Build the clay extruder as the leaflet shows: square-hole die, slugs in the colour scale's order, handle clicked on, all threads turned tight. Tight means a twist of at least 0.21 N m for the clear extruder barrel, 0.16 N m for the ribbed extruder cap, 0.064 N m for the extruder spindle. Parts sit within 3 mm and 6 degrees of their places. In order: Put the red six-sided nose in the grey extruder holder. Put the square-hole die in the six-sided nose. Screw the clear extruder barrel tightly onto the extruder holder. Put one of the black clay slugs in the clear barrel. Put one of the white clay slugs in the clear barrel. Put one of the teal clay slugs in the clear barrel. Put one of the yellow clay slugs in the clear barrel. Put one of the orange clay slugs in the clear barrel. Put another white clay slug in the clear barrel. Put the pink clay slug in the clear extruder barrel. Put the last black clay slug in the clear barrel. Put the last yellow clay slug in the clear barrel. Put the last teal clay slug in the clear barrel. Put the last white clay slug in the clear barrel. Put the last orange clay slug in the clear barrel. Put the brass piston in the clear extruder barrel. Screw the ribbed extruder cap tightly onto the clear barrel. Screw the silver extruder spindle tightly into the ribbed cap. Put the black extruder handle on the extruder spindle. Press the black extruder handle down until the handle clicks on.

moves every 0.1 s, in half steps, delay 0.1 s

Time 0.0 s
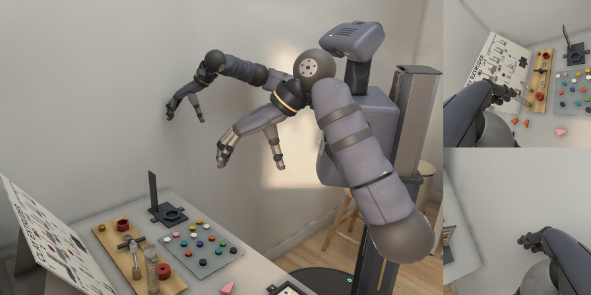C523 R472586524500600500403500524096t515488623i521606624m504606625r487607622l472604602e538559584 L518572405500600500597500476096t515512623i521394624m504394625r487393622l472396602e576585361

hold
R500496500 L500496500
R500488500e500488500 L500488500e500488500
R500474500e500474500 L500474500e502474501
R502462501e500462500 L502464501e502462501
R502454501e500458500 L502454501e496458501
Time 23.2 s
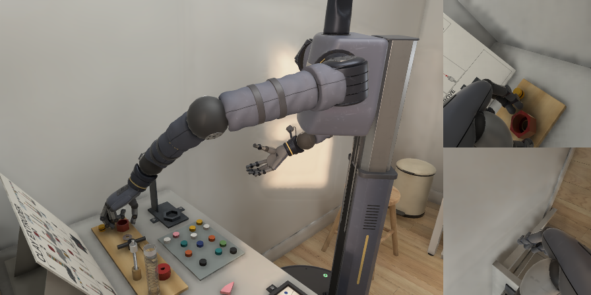C523 R534636553403489478483595527096t515488623i521606624m504606625r487607622l472604602e652582574 L426651464500600500596500528046t515484624i524423625m506423625r490460566l479461559e495554423

hold
Lt500495500i500505500m500505500
hold
Lt500495500i500505500m500505500
Lt500496500i500505500m500505500
Lt500496500i500505500m500505500
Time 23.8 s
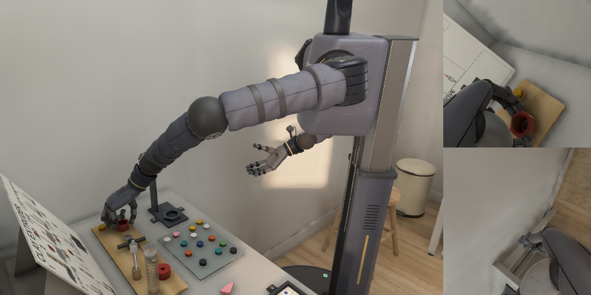C523 R534636553403489478483595527096t515488623i521606624m504606625r487607622l472604602e652582574 L426651464500600500596500528036t515479624i524428625m506428625r490460566l479461559e495554423

Lt500496500i500505500m500505500
Li500502499m500502499
Lt501488497i499505498m500504498r500499498l500499499
Lt502480495i499508498m500508497r500500497l501500497
Lt502478494i499510498m500509497r500500497
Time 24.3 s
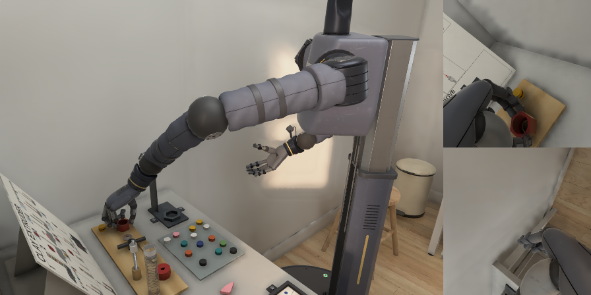C523 R534636553403489478483595527096t515488623i521606624m504606625r487607622l472604602e652582574 L426651464500600500596500528032t515478624i524431625m506431625r490460565l479461559e495554423

L502490501t501479494i499512497m499511496r500500497l501500497
L504476500r500500497
L524470496500502500500i498512497r500500497l500500498
L560480491500504500500r500500497l500500498
L589490494500506500500
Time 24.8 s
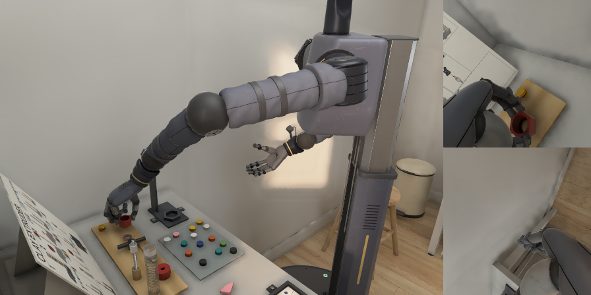C523 R534636554403489478483595527096t515488623i521606624m504606625r487607622l472604602e652582574 L430646463500600500596500527031t515477624i524431625m506431625r491460560l479461555e495551420

L600492504500508500500r500499497l500499498e521498443
L595490524500508500500
L585490550500506500500
L571492570500506500500m500510497r499499499l500499499
L558496577499508497500e485506540
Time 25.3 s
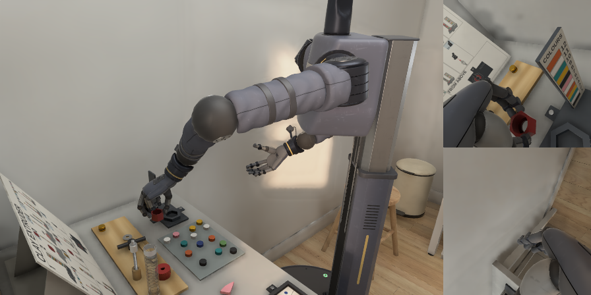C523 R534636553403489478483595527096t515488623i521606624m504606625r487607622l472604602e652582574 L455644470499600500598501521031t515477624i523431625m506431625r491460557l479460552e499551410

L541504562499506497500e486510542
L523516535500504500500t502479494r500499499l500499499e492514530
L509520513
L503512504
L500502500501500498500r500498499
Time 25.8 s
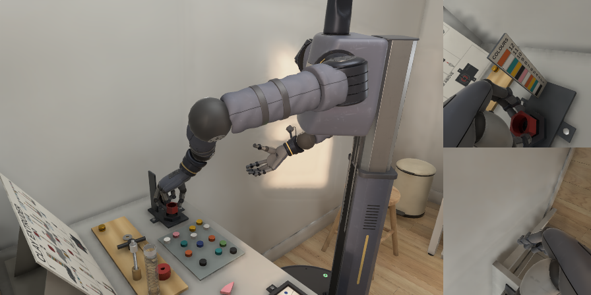C523 R534636553403489478483595527096t515488623i521606624m504606625r487607622l472604602e652582574 L462646481500600500599500517031t515477624i523431625m506431625r490458556l478458551e497554418

hold
L500498500
L500502500
L498506499
L498510499
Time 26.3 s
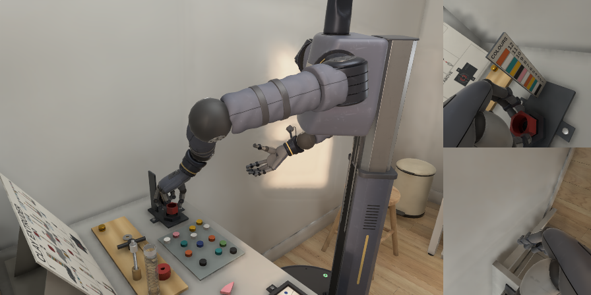C523 R534636553403489478483595527096t515488623i521606624m504606625r487607622l472604602e652582574 L462647481500600500599500517031t515477624i523431625m506431625r490457556l478458551e497554418

L498512499501500503500
L500512500
L500510500
L499510502
L499512502
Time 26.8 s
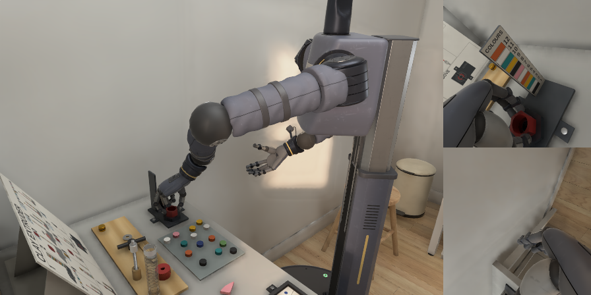C523 R534636553403489478483595527096t515488623i521606624m504606625r487607622l472604602e652582574 L462650481499600501599501517031t515477624i523431625m506431625r490457556l478458551e497556418

L500510500
hold
hold
L500500500500502500500t502484496i499509498m500508497
Lt501495499i500503499m500503499
Lt500501500i500499500m500499500
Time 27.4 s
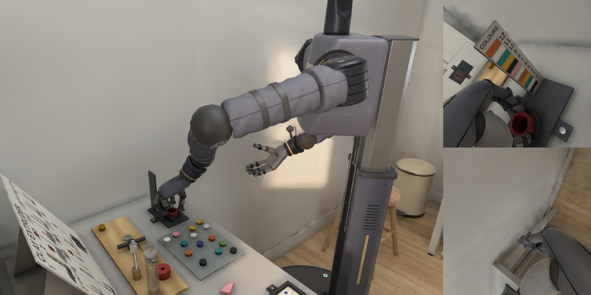C523 R534636553403489478483595527096t515488623i521606624m504606625r487607622l472604602e652582574 L462651481499600501599501516031t515477624i523431625m506431625r490457556l478458551e497558419

Lt500502500i500498500m500498500
Lt500503500i500497500m500497500
L500496500t500504500i500496500m500496500
L500484500t500505500i500494500m500494500r500502504l500502504
L500472500l500501503
L500468500t500502500r500502507l501502506e495474496
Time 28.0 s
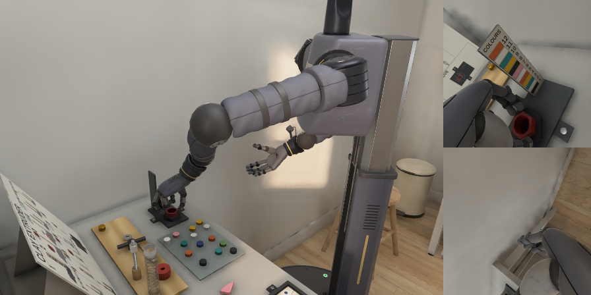C523 R534636553403489478483595527096t515488623i521606624m504606625r487607622l472604602e652582574 L462649481499600501599501516043t515483624i524425625m506425625r490458557l478459553e497557418

L500470500e496474494
L500480500r500500503l500500503
Lr500500502l500500502
Lr500500502l500500502
hold
hold
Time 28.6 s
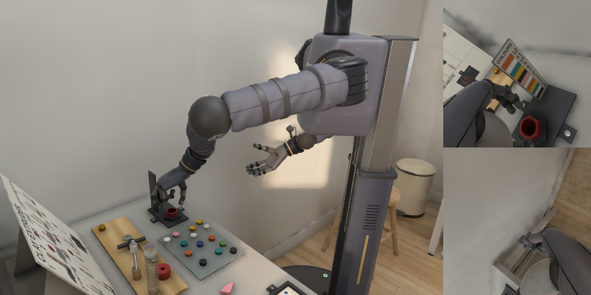C523 R534636553403489478483595527096t515488623i521606624m504606625r487607622l472604602e652582574 L462644481499600501599501516046t515484624i524423625m506423625r490459564l478461559e497553417

Lt500503501i499496501m500504498r500500501
Lt500511502i497486502m499520487
Lt500521501i495477500m499528472
Lt500524498i494477497m500528458r500501501
Lt500518497i494485496m501515463
hold
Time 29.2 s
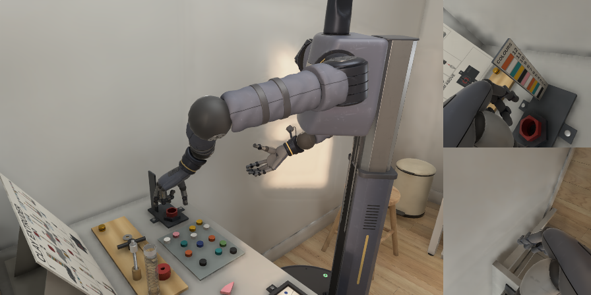C523 R534636553403489478483595527096t515488623i521606624m504606625r487607622l472604602e652582574 L462644481499600501599501516062t515503625i519401626m505451598r490459566l478461559e497553417

hold
Lm500500497
hold
hold
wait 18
L500482500t500498501i500504502
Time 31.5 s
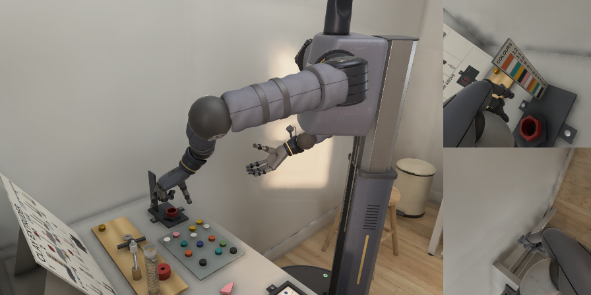C523 R534636553403489478483595527096t515488623i521606624m504606625r487607622l472604602e652582574 L462644481499600501599501516072t515512623i515394623m506456574r490460566l478461559e497553417

L500462500t500490502i500516501
L500436500t500488501i500518497
L498416499500502500500t500486501e501448479
L493404492500504500500i500511485e505434471
Re501500498 L484400483498504499500i501511486e511432468
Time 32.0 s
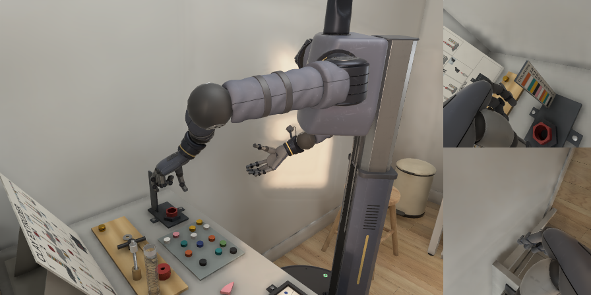C523 R534636553403489478483595527096t515488623i521606624m504606625r487607622l472604602e652582574 L461629481499600501599501515049t515499627i515413621m506456574r490460566l478461559e497545413

L474402472499504497500t500499497i501511488e517438460
Re499500502 L466408466501504498500t501496493i501503495e523442458
L462412459500504500500t501490486i500502499e525446461
L458414458500504500500t500489483i500503500
L448424451500504500500t500490487
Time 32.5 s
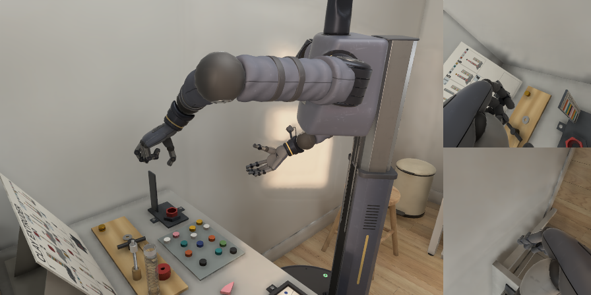C523 R534636553403489478483595527096t515488623i521606624m504606625r487607622l472604602e652582574 L453603472500600500599500511033t516488616i516425607m506456574r490460566l478461559e502529403

L442444441500504500500t500497498i500501500
L435478433500504500500t500499501i501504499m500500499r500500499
L432510429500504500500t501498499i500501500m501500500r499500500e511508481
L444550442498504499500t500497497i500502499m500500499r500500499e503522490
L459576460500504500500t500493496i500504498m500500497r500500498l501500498e493538501
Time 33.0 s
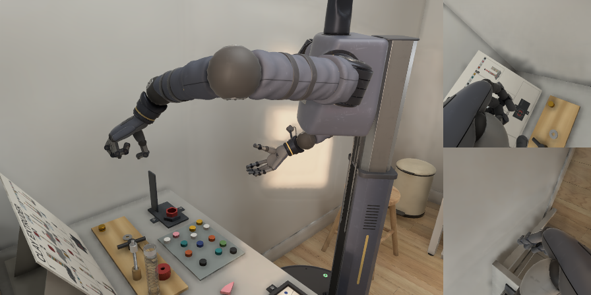C523 R534636553403489478483595527096t515488623i521606624m504606625r487607622l472604602e652582574 L437596455500600501600500508024t516481608i517429607m506456574r490460566l478461559e508525394

L481598480499504502500t500499499i500500501m499500500r500499500l501500500e491546505
L495604493499504502500t500499500i499498501m500500501r500500501e488550512
L502606501500504500500e486552515
L501606503500504500500i500498500e490556517
L501606503499504502500e490558520
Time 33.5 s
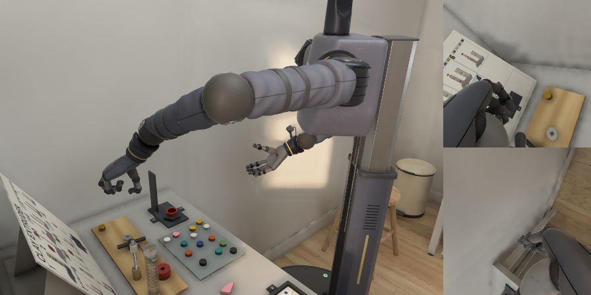C523 R534636553403489478483595527096t515488623i521606624m504606625r487607622l472604602e652582574 L433623452501600500600499503021t516478606i517428607m506456574r490460566l479461559e505537396

L502606501e491558524
L500600500502504501500e492558525
L500588500e495554524
L500566500500502500500
L502544501
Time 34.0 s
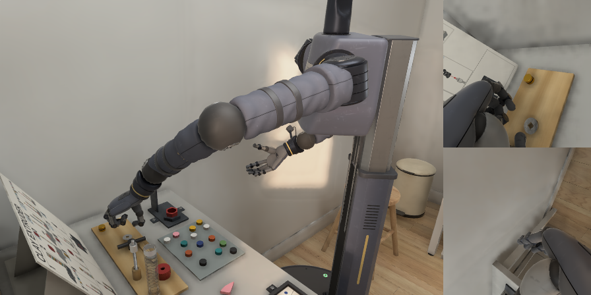C523 R534636553403489478483595527096t515488623i521606624m504606625r487607622l472604602e652582574 L433649452501600500600499500021t516478606i517428607m506456574r490460566l479461559e503552403

L500520500
L500506500
hold
hold
L498510499
L496518500
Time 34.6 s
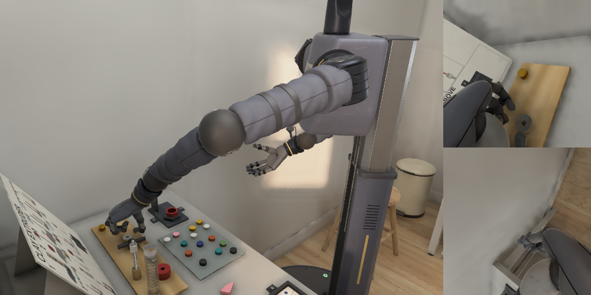C523 R534636553403489478483595527096t515488623i521606624m504606625r487607622l472604602e652582574 L433653452500600500600500500021t516478606i517428607m506456574r490460566l479461559e503557405

L497520501
L499516502
L501514503
L500512500
hold
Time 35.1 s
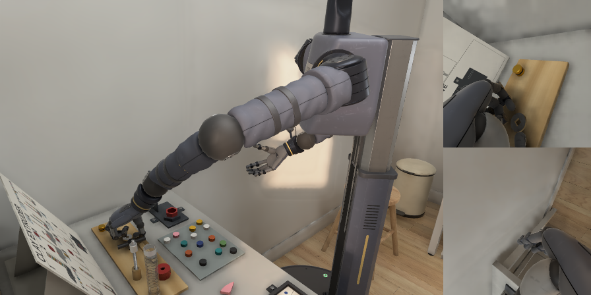C523 R534636553403489478483595527096t515488623i521606624m504606625r487607622l472604602e652582574 L432658452501600500600499500021t516478606i517428607m506456574r490460566l479461559e502560407

hold
Lt501496500i500503501
Lt501495500i500504501
hold
Li500505500
Lt500498500i500505500
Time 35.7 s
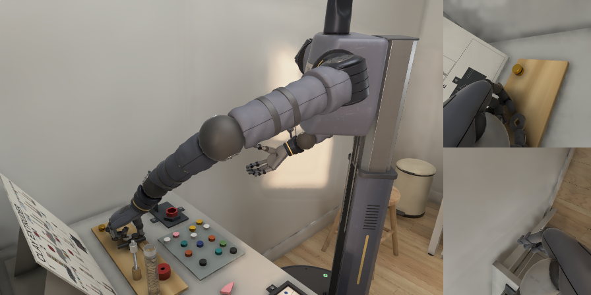C523 R534636553403489478483595527096t515488623i521606624m504606625r487607622l472604602e652582574 L432658452500600500600500500016t517474606i517431608m506456574r490460566l479461559e502560407

hold
Lt500498500i500505500
Lt500502500
Lt500498499i500503499r500500499
L502504501m500500498r500499498l500500499
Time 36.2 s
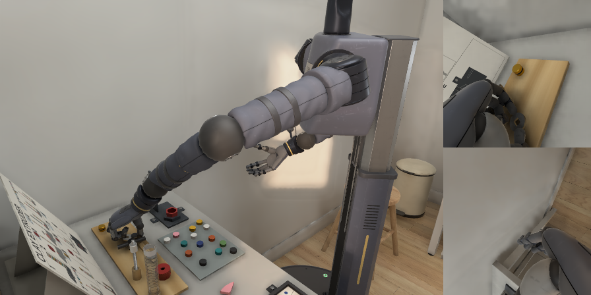C523 R534636553403489478483595527096t515488623i521606624m504606625r487607622l472604602e652582574 L432658452500600500600500500013t517474607i518436608m506456574r490460566l479461559e502560407

L502502501t501495499i501503499m500500497r500500497l500500498
L500498500m500500497
L500492500i501505499m500500497r500500498l500500498
L500486500r500499498
L497480501t500495498i500506498
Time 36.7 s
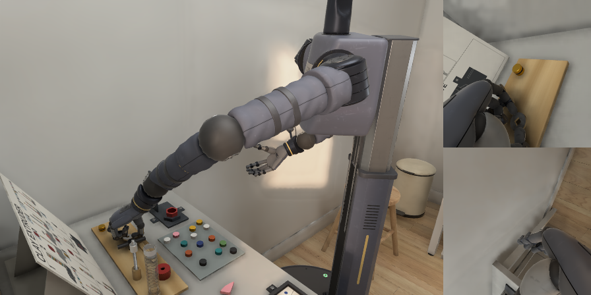C523 R534636553403489478483595527096t515488623i521606624m504606625r487607622l472604602e652582574 L433657452501600500600499500012t518472607i518435608m506456570r490460563l479460557e503560407

L501474503e495478496
L507468508500498500500t500493497i501507497m500500498r500499498l500499498
L525474526500494500500
L549484546500492500500t500492497i501508496m500500498r500499498
L565488563500490500500
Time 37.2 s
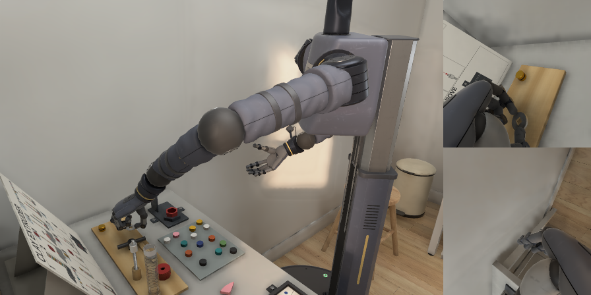C523 R534636553403489478483595527096t515488623i521606624m504606625r487607622l472604602e652582574 L436651456500600500600500503011t518472607i517435608m506456568r490458560l478459555e502556405

L569488569500490500500t500491496i502510495m500500498r500500498l500500499e492504516
L572490572500490500500
L571490570498490499500t500489495i502511495m500499498r499499498l500499498
L567494563498490499500
L556498554500490500500t500488495i502512494m500499498r500499498l500499498e490514535
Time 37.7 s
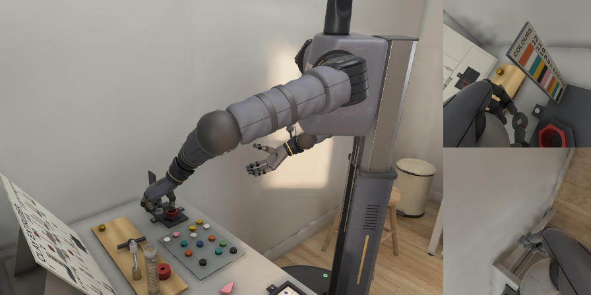C523 R534636553403489478483595527096t515488623i521606624m504606625r487607622l472604602e652582574 L455648474500600500599500512012t518472607i517435608m506456565r490458558l478459553e501558409

L535508537
L517520519501496498500
L506518505
hold
hold
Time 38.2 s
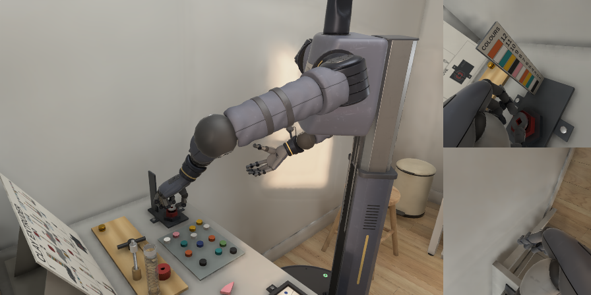C523 R534636553403489478483595527096t515488623i521606624m504606625r487607622l472604602e652582574 L462651481500600500599500517012t517472607i517436608m506455564r490457556l478458551e500562415

hold
L501502498497500501500
L501506498493500501500
L501508498493500501500
L500508500
L501504498497500501500
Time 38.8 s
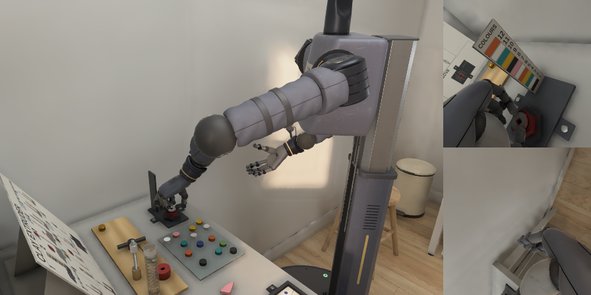C523 R534636553403489478483595527096t515488623i521606624m504606625r487607622l472604602e652582574 L462652480500600497599501517012t517472607i517436608m506455564r490457556l478458551e499563417

hold
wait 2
Lt500494497i501506497
Lt500499500i500501500
Lt500502500i500498500
Lt500503500i500497500
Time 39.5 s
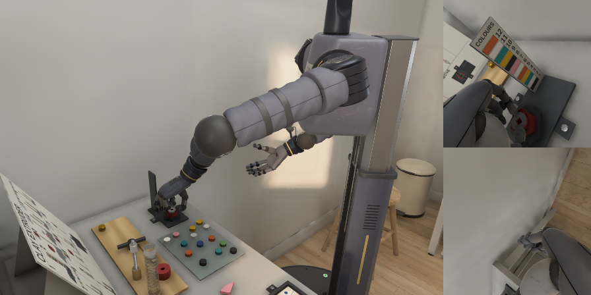C523 R534636553403489478483595527096t515488623i521606624m504606625r487607622l472604602e652582574 L462652480499600496599501517012t517472607i517435608m506455564r490457556l478458551e499563417

Lt499505500i499495500
L500498500500502500500i499494500m500501505r500501502l501502502
L500490500i499496499m500500506r500502506l500501503
L500480500500500500500t500501499i500498499m500500506r500502506l501502506
L500466500m500500505r500501503
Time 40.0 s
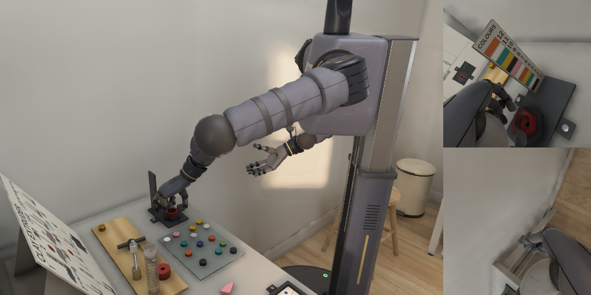C523 R534636553403489478483595527096t515488623i521606624m504606625r487607622l472604602e652582574 L462651480499600496599501516020t516477607i517429608m506456569r490459560l478460554e499563417

L500460500m500501504r500500502l500500503e495474491
L500464500m500501503r500500502l500500502e495474491
L500476500l500500502
L500486500m500500501r500500502
Lr500500502
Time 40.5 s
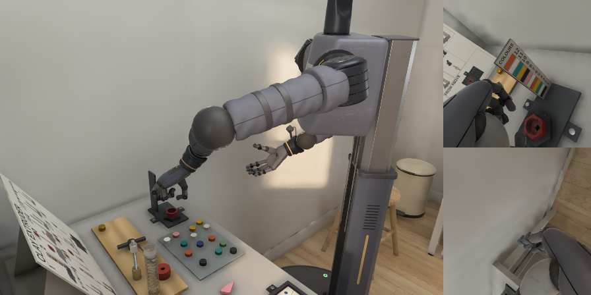C523 R534636553403489478483595527096t515488623i521606624m504606625r487607622l472604602e652582574 L462642480499600496599502517020t517477606i517429608m506457573r490459564l478461559e498558415

L500500500
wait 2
Lt501502504i500496506m500500504
Lt501511513i501486515m499497522
Lt502523518i503474517m498475543
Lt498531513i503474511m499451545
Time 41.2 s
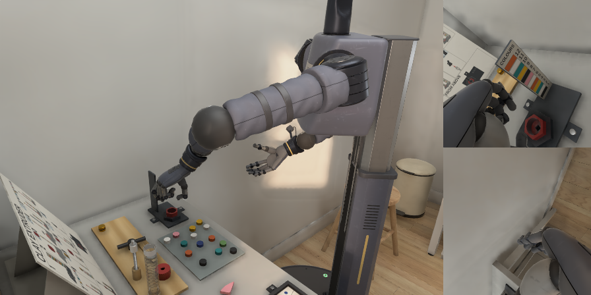C523 R534636553403489478483595527096t515488623i521606624m504606625r487607622l472604602e652582574 L462642480499600496599501517025t517480611i517424615m506457580r490459566l478461559e498557415

Lt499524505i506481502m501442529
Lt497512499i505491499m502462509
Lt499505499m502479501
hold
Lm500496500
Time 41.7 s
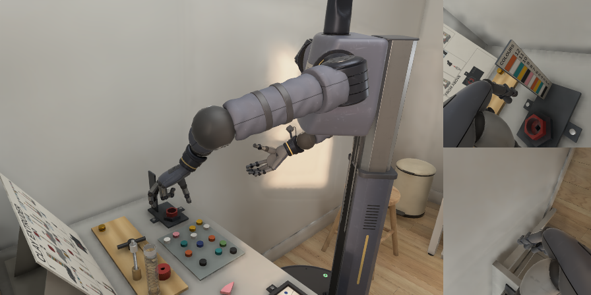C523 R534636553403489478483595527096t515488623i521606624m504606625r487607622l472604602e652582574 L462642480499600496599501517096t516511623i523394624m506398625r490459566l478461559e498557415

L500496500t499495501i500504501m500505499
L500482500t499486501i500512501m500512499
L499466493t500485502i500512501m500512500
L499460460502500501500i500512500m500513501
L503462426t500495499i500511499m500513500e526464428
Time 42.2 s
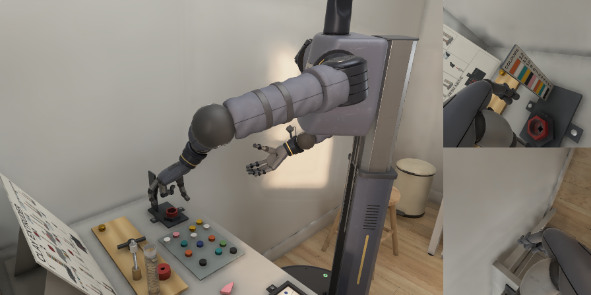C523 R534636553403489478483595527096t515488623i521606624m504606625r487607622l472604602e652582574 L462638479499600496599502517083t515502625i524405626m507404625r490459566l479461559e499555413

L502468403t500498498i500511500m500512500e537460414
L501472396503500499500t500494499i500512500m500512500e550466411
L500474394t500489500i500512500m500511500e559468411
L501472392t500489500i500505500m500505500
L503474393501500498500t500489500i500504500m500504500
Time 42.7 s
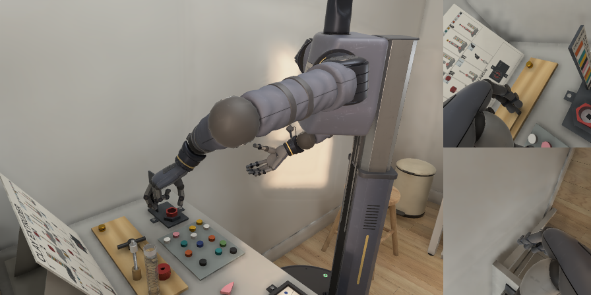C523 R534636553403489478483595527096t515488623i521606624m504606625r487607622l472604602e652582574 L462630455499600498599501517054t515491625i524422625m506422625r490459566l479461559e510546391

L503474393t500499500i500502500m500502500
L501474392t500493499i500507499m500507499r500500498l500500499e580478436
L500474394t500501500i500501500m500501500r500500501l500501500e581478443
L500474394502500501500t500491499i500503500m500503499r500500499e582482451
L502476394t500499500i500497500m500497500r500500501
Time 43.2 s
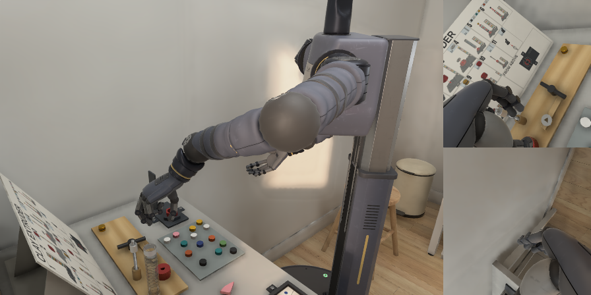C523 R534636553403489478483595527096t515488623i521606624m504606625r487607622l472604602e652582574 L463623426500600498599501517037t515481624i524429625m506429625r490459565l478461559e531540372

L502476399i500498500
L500476407501500498500i500498500
L501482429
L500488453
L500494478
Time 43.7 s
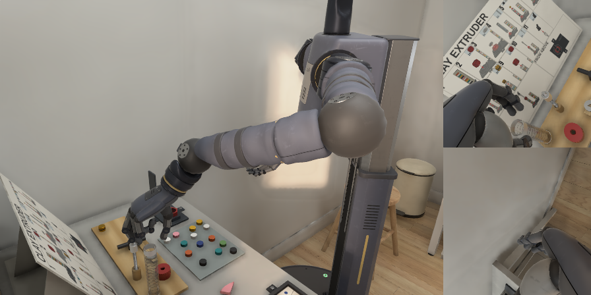C523 R534636553403488478483595527096t515488623i521606624m504606625r487607622l472604602e652582574 L463617400500600500599500517038t515480624i524427625m506426625r490460566l478461559e550539363

hold
hold
hold
L497512501
L496522503
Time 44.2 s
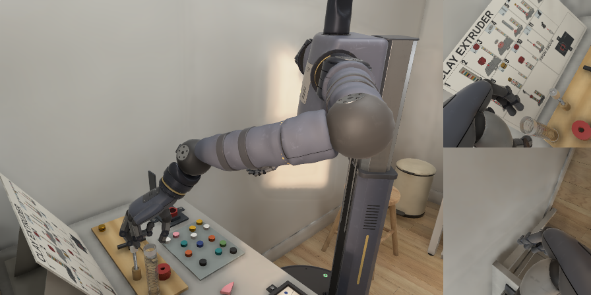C523 R534636553403489478483595527096t515488623i521606624m504606625r487607622l472604602e652582574 L463616398500600500599500517038t515480624i524427625m506426625r490460566l478461559e552539363

L496526503
L497522501
L500518500
L502514501
hold
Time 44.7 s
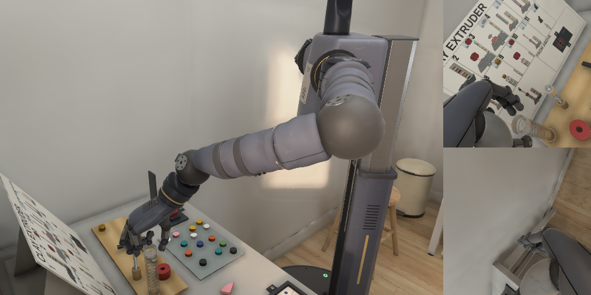C523 R534636553403489478483595527096t515488623i521606624m504606625r487607622l472604602e652582574 L462622398500600500599500517038t515480624i524427625m506426625r490460566l478461559e549539363

L500502500
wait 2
Lt500496500i500503500m500503500
Lt500495500i500504500m500504500
Li500504500
Lt500496500i500504500m500504500
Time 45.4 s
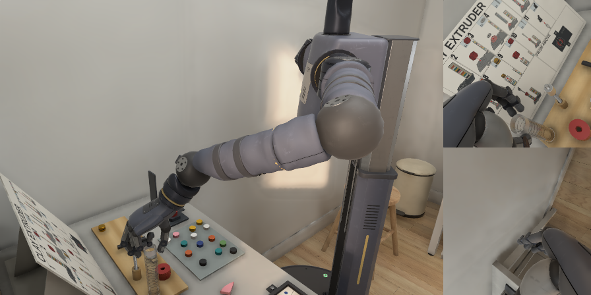C523 R534636553403489478483595527096t515488623i521606624m504606625r487607622l472604602e652582574 L462623398500600500599500517032t515476624i524430625m506429625r490460566l478461559e549540364

Lt500497500i500504500m500504500
Lt500497500i500504500m500504500
Lt500497500i500504500m500504500
Lt500496500i500504500m500504500
Lt500501500i500504500m500499500
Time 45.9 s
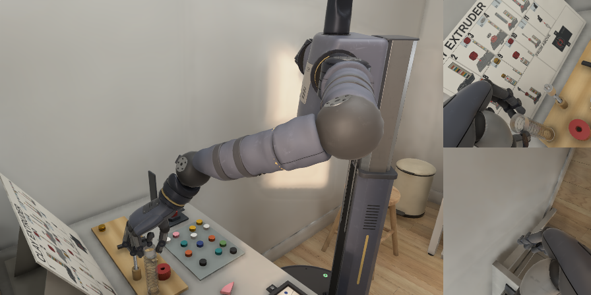C523 R534636553403489478483595527096t515488623i521606624m504606625r487607622l472604602e652582574 L462623398500600500599500517024t515473624i524435625m506434625r490460566l478461559e549540364

Lt500497499i500501499m500501499
Lt500491498i499502499m500503499r500500498l501499499
Lt501486496i499504498m500506498r500500497l501499497
L500498500t501490498i499504499m500504499
L500482500m500505499r500500497
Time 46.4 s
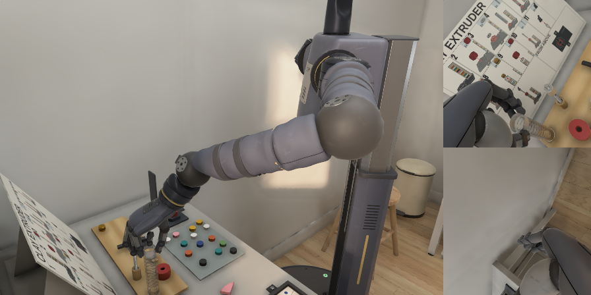C523 R534636553403489478483595527096t515488623i521606624m504606625r487607622l472604602e652582574 L462623398500600500599500517021t515471624i524435625m507434625r490459564l479461557e549540364

L501464503i499505499r500500497l500500498
L501448512502498501500t501490498m499505498l500500498
L500442529m499506498r499500497l500499498
L499462562500498500500t501488497i499506499l500499498
L498486592t501487496i499507498r500499497l500499498e443490517
